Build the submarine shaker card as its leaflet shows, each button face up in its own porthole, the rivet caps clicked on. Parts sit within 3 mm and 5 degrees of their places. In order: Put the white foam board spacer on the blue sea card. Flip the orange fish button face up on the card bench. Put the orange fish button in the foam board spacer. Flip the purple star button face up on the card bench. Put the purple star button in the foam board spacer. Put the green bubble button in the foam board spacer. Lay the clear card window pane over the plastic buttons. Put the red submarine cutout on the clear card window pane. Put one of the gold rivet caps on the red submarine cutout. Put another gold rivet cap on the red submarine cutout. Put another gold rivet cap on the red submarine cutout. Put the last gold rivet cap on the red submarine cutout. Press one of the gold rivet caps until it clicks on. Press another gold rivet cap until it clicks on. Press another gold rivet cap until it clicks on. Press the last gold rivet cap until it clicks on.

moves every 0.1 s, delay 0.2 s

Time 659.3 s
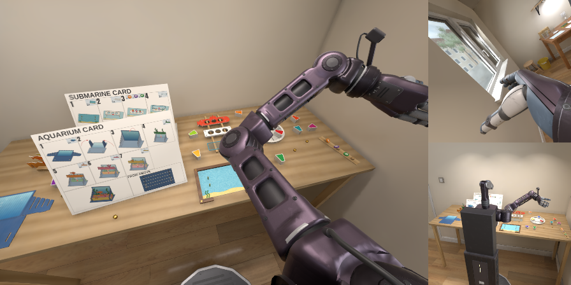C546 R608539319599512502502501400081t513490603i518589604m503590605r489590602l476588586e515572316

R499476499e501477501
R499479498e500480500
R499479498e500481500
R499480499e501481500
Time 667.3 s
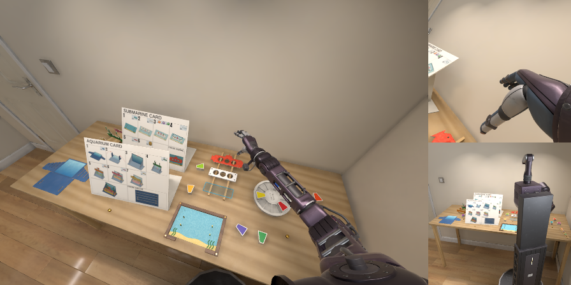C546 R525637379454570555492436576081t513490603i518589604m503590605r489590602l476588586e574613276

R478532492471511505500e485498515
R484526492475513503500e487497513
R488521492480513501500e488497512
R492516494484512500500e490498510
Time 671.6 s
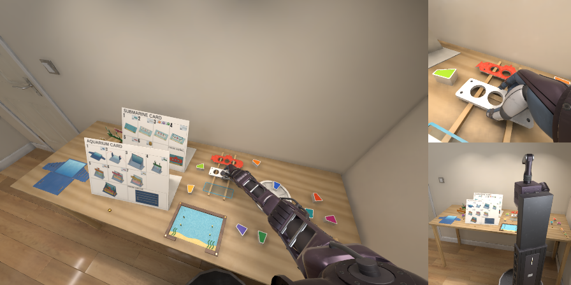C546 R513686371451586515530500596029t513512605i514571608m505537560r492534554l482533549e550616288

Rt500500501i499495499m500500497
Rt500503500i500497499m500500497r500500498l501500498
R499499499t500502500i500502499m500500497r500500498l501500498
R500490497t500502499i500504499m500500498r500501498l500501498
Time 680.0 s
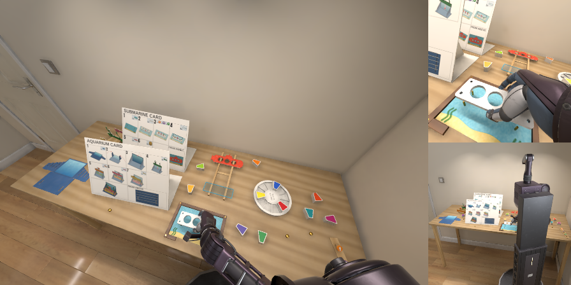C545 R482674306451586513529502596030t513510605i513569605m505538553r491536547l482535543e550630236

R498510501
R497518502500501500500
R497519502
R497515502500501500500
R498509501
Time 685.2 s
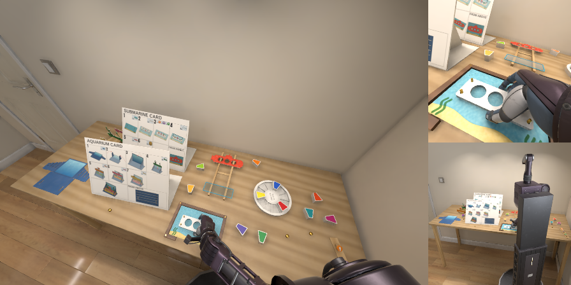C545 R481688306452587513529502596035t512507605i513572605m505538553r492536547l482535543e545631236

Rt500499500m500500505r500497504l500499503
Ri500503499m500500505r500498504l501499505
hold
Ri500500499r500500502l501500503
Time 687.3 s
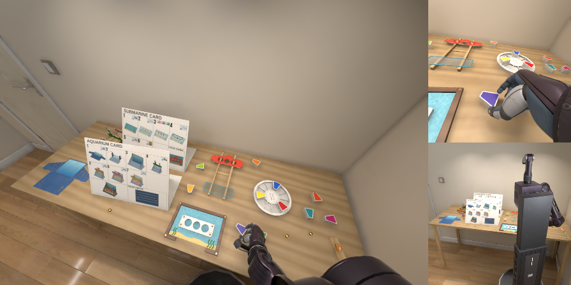C545 R533679297463587532569502573020t512517604i513562605m505537563r492534555l482533551e570617215

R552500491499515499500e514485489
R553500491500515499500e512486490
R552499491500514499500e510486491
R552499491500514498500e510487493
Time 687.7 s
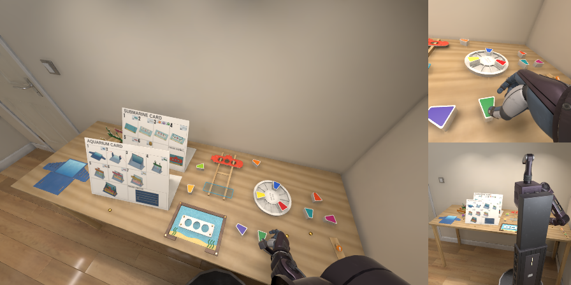C545 R556679293471588538582502557020t513517604i513562605m505537563r492534555l482533550e576610209

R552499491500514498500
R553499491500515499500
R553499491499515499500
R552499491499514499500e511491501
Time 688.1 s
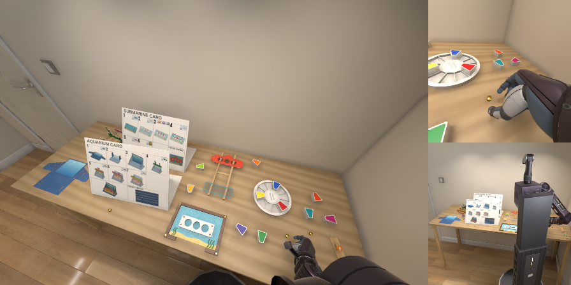C545 R578678289480588544592501540020t513517604i513562605m505537563r492534555l482533550e580605205

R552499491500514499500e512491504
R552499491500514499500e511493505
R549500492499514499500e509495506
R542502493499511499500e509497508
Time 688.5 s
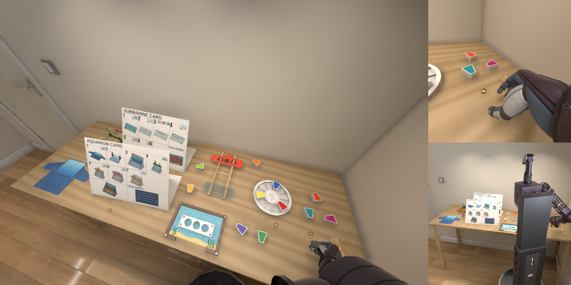C545 R601678285490588546598501520020t513517604i513562605m505537563r492534555l482533550e585601205

R532503495500506499500e507498507
R520503497500502499500e504499505
R508502499e502500503
R501500500
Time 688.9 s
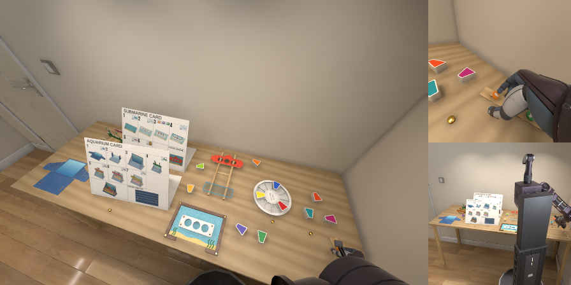C545 R619679282497588547600500505020t513517604i513562605m505537563r492534555l482533550e588599208

hold
hold
hold
R505506504
R510511507
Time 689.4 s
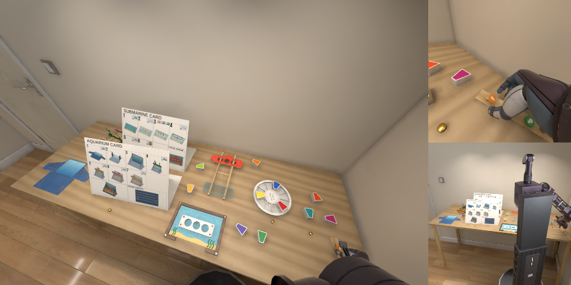C545 R621679281498588547600500505020t513517604i513562605m505537563r492534555l482533550e589599208

R510513508
R507513506
R503512503
R500510501
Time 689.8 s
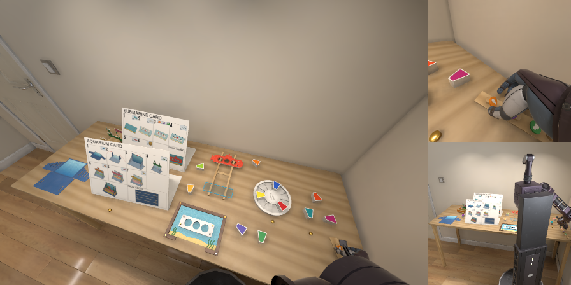C545 R625683283498588547600500505020t513517604i513562605m505537563r492534555l482533550e588601212

R499506500
hold
hold
hold
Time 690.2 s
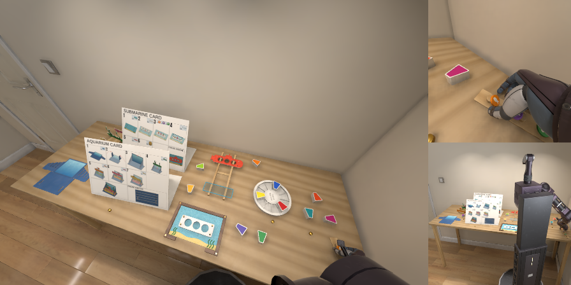C545 R626687284498588547600500505020t513517604i513562605m505537563r492534555l482533550e587605214

hold
hold
hold
R500498501
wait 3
R499501501
R499502501
hold
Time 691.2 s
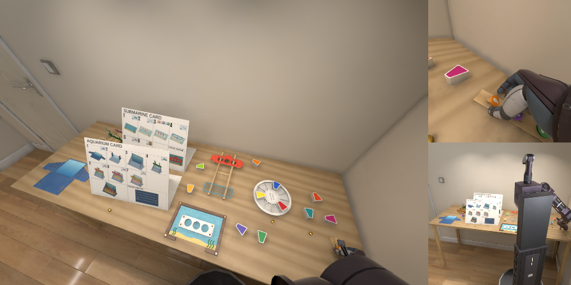C545 R626687284498588547600500505020t513517604i513562605m505537563r492534555l482533550e587604214

R499500501
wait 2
Rt500505500i500496500
hold
Ri500496500
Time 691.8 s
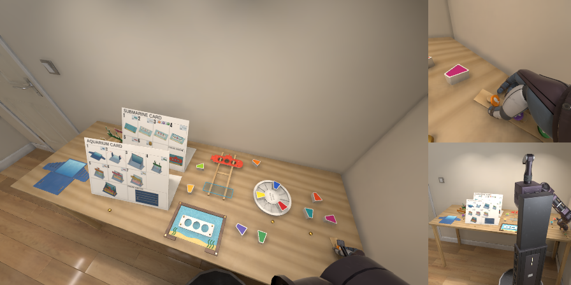C545 R626687284498588547600500505020t513517604i513562605m505537563r492534555l482533550e587605215

Rt500504500i500496500
Rt500504500i500496500
Rt500504500i500496500
Rt500499500i500495500
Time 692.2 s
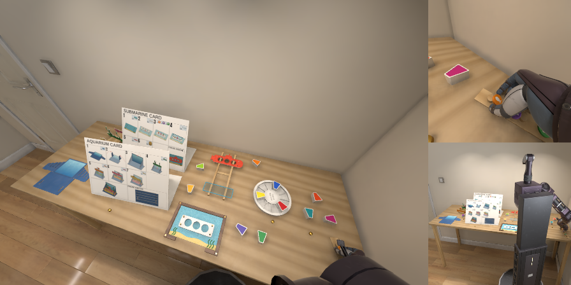C545 R626687284498588547600500505012t513522604i513557605m505537563r492534555l482533550e587605215

Rt500503499i500496499m500500499
Rt501508498i501493498m500500497r500500498l500500498
Rt501510498l501500498
Rt501511498i501492498m500500497r500500497
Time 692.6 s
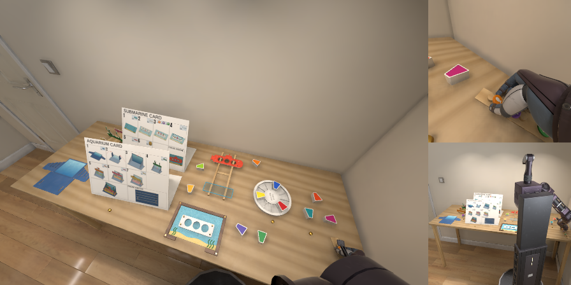C545 R626687284498588547600500505010t513523605i513554606m505537563r492534555l482533550e587605215

Rm500500497l501501498
Ri501491497r500500498
Ri501490497m500500497r500500498l500500498
Rt501510497r500500498l500500498
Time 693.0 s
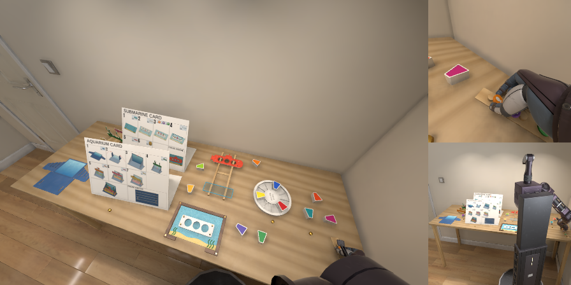C545 R626687284498588547600500505009t513524605i513555606m506537559r492533552l483533547e587605215

R497492501m500500497r500500498
R494479501500498499500t501511497i502489497r500500498l500500498e511483492
R486470503499494498500m500500498r500501498l500501498
R474469505498489496500t501512497m500501498
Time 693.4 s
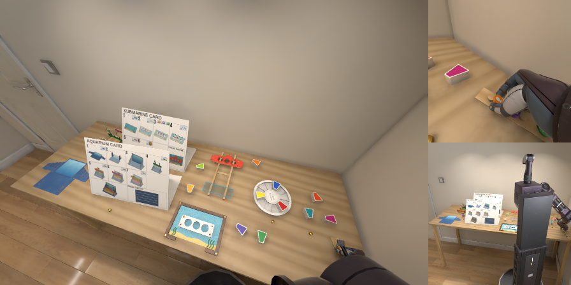C545 R626686284498588547600500505009t513524605i513554605m506537556r492533550l482533545e587604214

R465477507498485495500t501511496i502489496
R458489508498482494500t500506498i500494498r500501499l500501499
R455498508498482494500t500504499i500496499e496502496
R462500507498485495500t499496503i499504503m500499510r500499508l500498507
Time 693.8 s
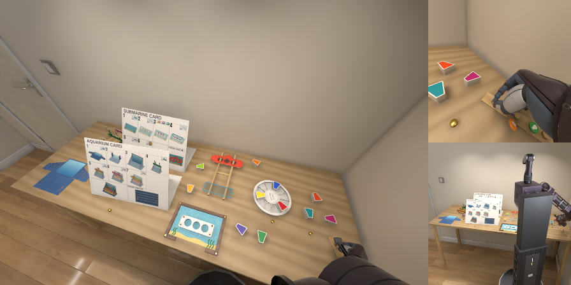C545 R617675286496590544598495519000t514534602i515545603m506538553r492534548l482534543e591596209

R480500504t499498503i499503503
Rt500500502i500501502
Rt500504500i500497500
R499500501t500505500i501495500
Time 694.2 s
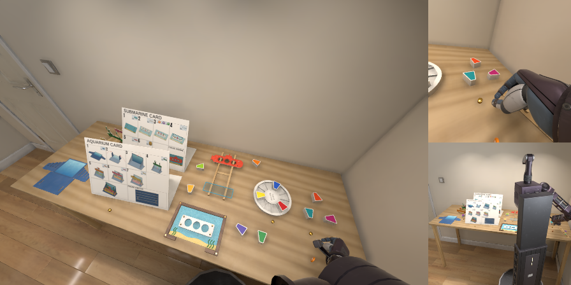C545 R603674288494591541592489538000t513532604i514547605m506536560r492533554l482533548e590597208

Rt500504499i500496499m500500499
Rt501509497i502491497m500500498r500500498l501500499
Rt501513495i502487495m500500497l501500498
Rt501506498i501495498m500500497r500500497 B499502495
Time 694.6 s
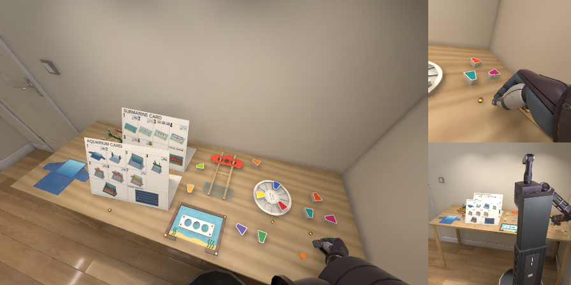C545 R603675288494591541592489538000t513535605i514545606m506537563r492533556l482533550e589597208

Rt501505499m500500497l500500498 B497507483
Rm500500497r500500498l500500498 B495514465
Rt501505498r500501498 B493521450
R497498498i501496499l500501499 B492526438
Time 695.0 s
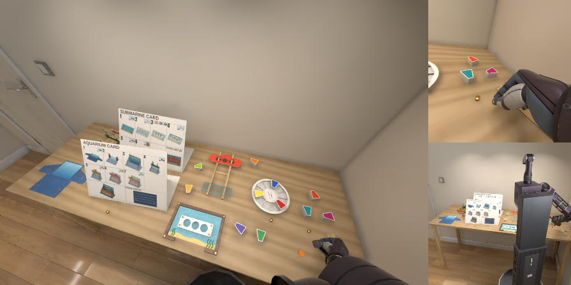C546 R602675288493591541592490538000t513536605i514544605m506537558r492533553l482533547e589597208

B491529432
Rt500504498 B491529431
B491528434
B493524443
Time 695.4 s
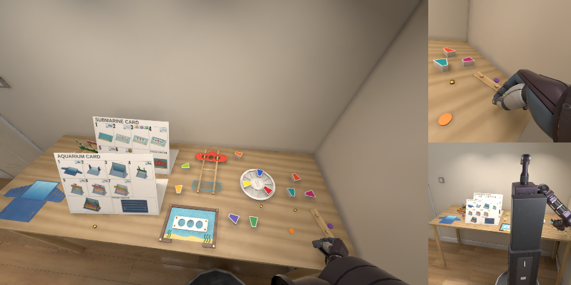C545 R602674288494591541592489538000t513536604i515545606m506537557r492534551l482534546e591597211

B494518457
B496511473
hold
hold
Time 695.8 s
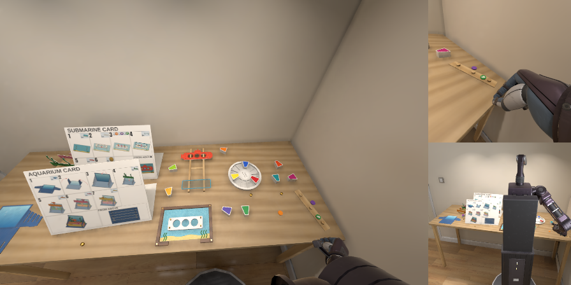C545 R603674288494591541592489538000t512536604i515544606m506537557r492534551l482534546e591597210

hold
Rt500504499
hold
hold
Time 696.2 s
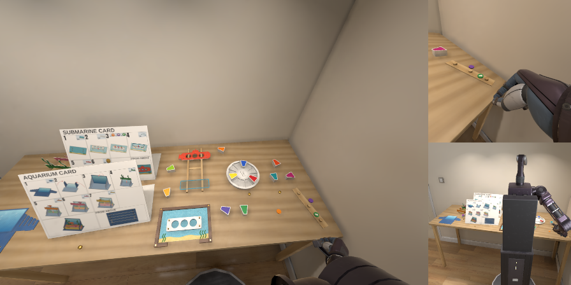C546 R602675288493591541592490538000t512536604i515544606m506537557r492534551l482534546e589597207

hold
hold
hold
Rt500501499i500501500
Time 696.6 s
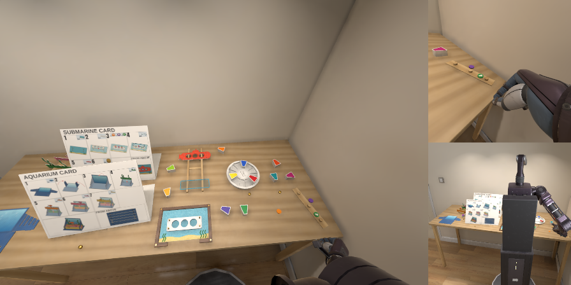C545 R603675288494591541592489538000t512535604i515544606m506537557r492534551l482534546e589597208

Rt500488502i498515503m500500501
Rt500474502i498532501m500500503r499500502l500500501
Rt501462500i499539497m500500505r499500503
Rt500465497l500500502
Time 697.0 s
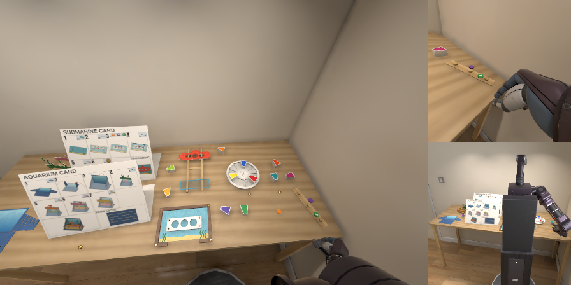C545 R603675288494591541592489538003t512530605i514554608m506537557r492534551l482534546e589597208

Rt500477497i500518496r500500502l500500502
Rr500500502
Rt500496499l500500501
Rt500501500i500498500l501499502
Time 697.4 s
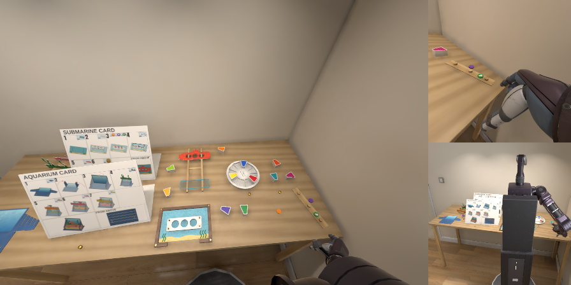C545 R603675288494591541592490538058t512491604i513586605m506537562r491534554l482534548e589597208

R497500503499497498500t501509500i500490498
R495501506497494496500t500512496i500488495
R492502509495490493500t500514489i500486487
R491502512494487491500t500512488i500489489
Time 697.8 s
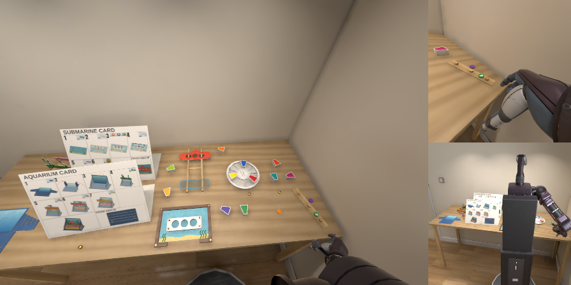C545 R602675289494591540591488540051t513495604i513580604m506537562r491534555l482533550e590597208

R490502513494485490500t501512491i501490493
R489503513494485490500t501507498i500501500
R489503513493485490500t500502499i500498499r500500499l500500499e510499519
R490502513493485490500t500504499i500496499r500499500e511498520
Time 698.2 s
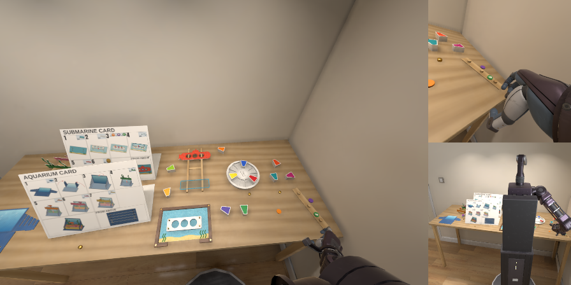C545 R599676293499595532580481557027t513512592i513566592m506537562r491534556l482533550e592598213

R490502513493485490500t499503498e510498520
R489503512494486490500t500505498i501495499m500500498r500500498l500501498e508500519
R489503512494486490500t500498500i500499500m499500500r500500499l500500499
R489503512493485490500t500498500i500499500r500500501l500500501
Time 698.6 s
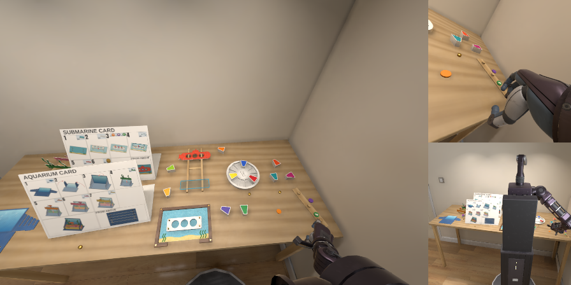C545 R595677298508597523563477575021t513516591i514563591m506537562r491533555l482533549e596597220

R489503513493485490500i500501501
R489503513493485490500t500501500i500498500m500500501r500500501
R489503512493485491500t500504499i500496499m501500499r500500499l500500499
R489503512494485490500t500501500i500501500m501500500r500500499l501500500
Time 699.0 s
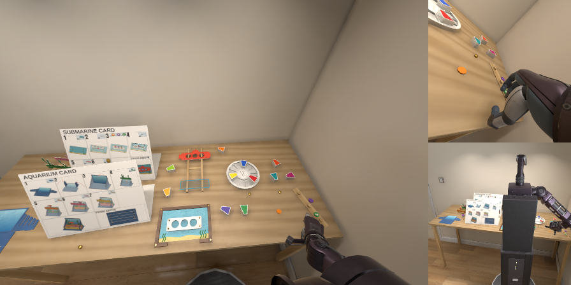C545 R591679302518597517542477588022t513515590i514562591m505537562r491533556l482533550e598598228

R489503512494486490500t501501500i500502500r500501500
R489503512493486490500t500500501m500500501r500500501l500500501
R489503512493485491500
R490503512494485491500
